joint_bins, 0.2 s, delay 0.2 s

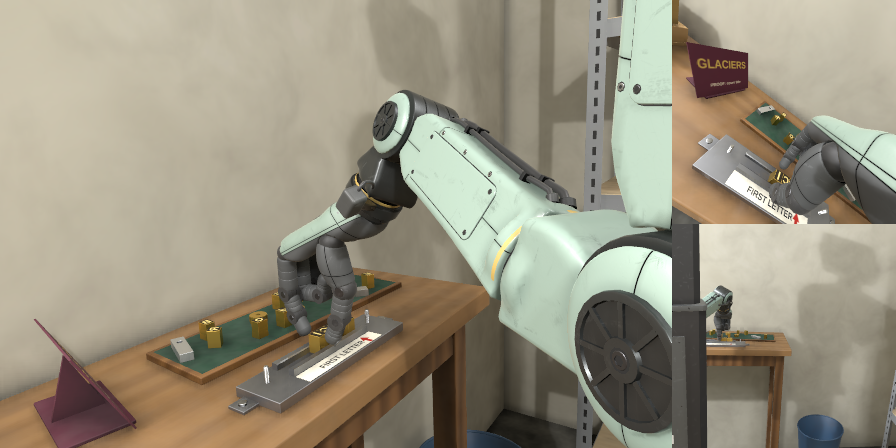R joints 54 -5 116 23 -80 -35, 410 -286 44, 3 0 -100, 96 -28 3, 13, tips 20 34 149, 21 79 150, 8 53 86, -13 48 79. Torso joints 694. Base. Camera 153 254 285, 38 -91 -19, -93 -37 -6

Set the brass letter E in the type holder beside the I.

137 142 116 126 127 131 26 128 128 128 128 128 128 128 128 129 128 128 128 128 128 128 128
